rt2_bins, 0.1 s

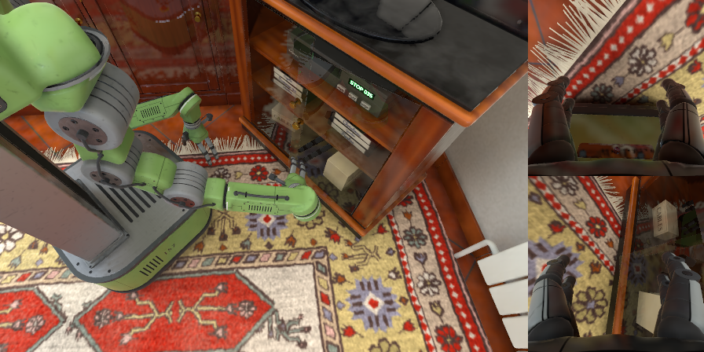R 429 -358 207, 43 56 -71, 83 5 55, 126, tips 18 -74 146, 18 73 147, -18 74 147, -18 -74 147. L 332 6 152, -6 0 -100, 3 -100 0, 126, tips 18 74 147, 18 -74 147, -18 -74 147, -18 74 147. Camera 22 -642 1067, 37 35 -86, 67 -74 -2

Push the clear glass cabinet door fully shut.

0 134 127 127 125 126 130 0 128 128 128 128 128 128 128 128 128 128 128 128 128 128 128 128 128 128 0 128 128 128 128 128 128 128 128 128 128 128 128
